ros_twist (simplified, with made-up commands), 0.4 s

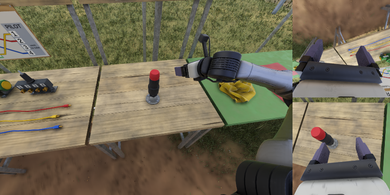R 419 -437 277, 77 -19 -61, -24 -97 0, 75. L 380 441 385, 5 -2 -100, 90 43 4, 94. Base. Head -39 53. Camera 218 -47 590, 47 -38 -79, -63 -78 0

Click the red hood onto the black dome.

finished: true
